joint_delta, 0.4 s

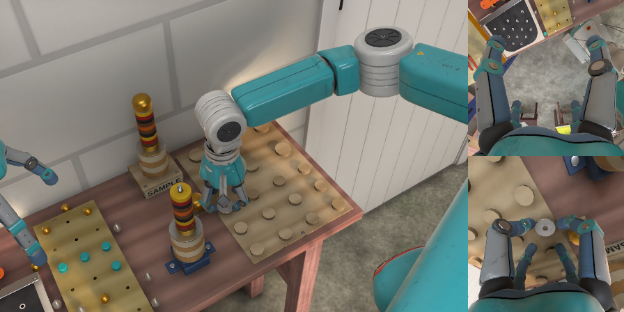R joints 73 33 -73 81 78 -84 68, 503 -119 31, 0 -1 -100, 100 -10 1, 44, tips 0 -29 123, 29 0 123, 0 29 123, -29 0 123. L joints 119 58 -93 74 -59 99 -50, 508 249 374, 0 0 -100, 0 -100 0, 126, tips 0 73 123, 73 0 123, 0 -73 123, -73 0 123. Torso joints 432. Camera 109 336 819, 42 -52 -74, -79 -61 -2

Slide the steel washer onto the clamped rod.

R484490492486485517494491t500507500i492500500m500493500r507500500
